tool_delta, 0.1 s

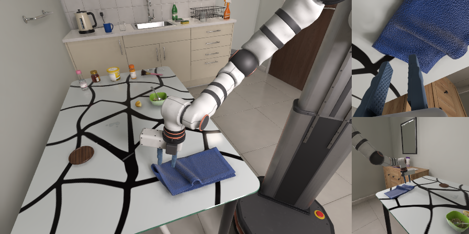R -39 475 393, -12 99 -3, 98 11 -16, 34. Camera 553, -3 59 81, 100 5 0

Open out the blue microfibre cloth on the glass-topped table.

R483542494494504545500
